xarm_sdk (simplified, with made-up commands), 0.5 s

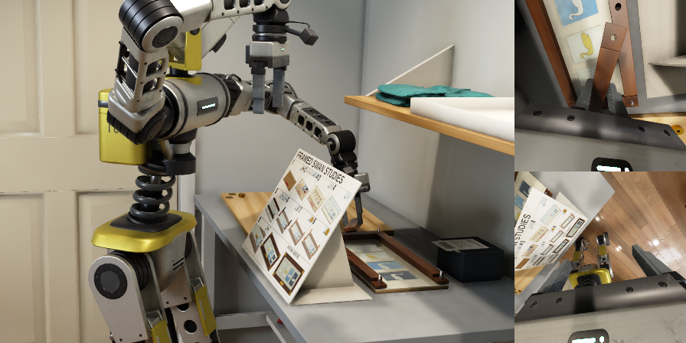R 303 -157 435, 0 0 -100, 0 -100 0, 110. L 383 350 82, 22 -9 -97, -97 -10 -21, 27. Base. Camera 750 -1550 600, -31 93 -20, 95 32 3
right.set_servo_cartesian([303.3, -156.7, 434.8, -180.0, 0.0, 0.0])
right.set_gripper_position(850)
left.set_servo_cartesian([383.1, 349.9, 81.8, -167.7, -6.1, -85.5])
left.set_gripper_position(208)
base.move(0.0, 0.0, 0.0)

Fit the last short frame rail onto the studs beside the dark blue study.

right.set_servo_cartesian([303.3, -156.8, 434.7, -180.0, 0.0, 0.0])
left.set_servo_cartesian([445.6, 244.0, 77.4, -165.3, -4.7, -103.7])
left.set_gripper_position(138)
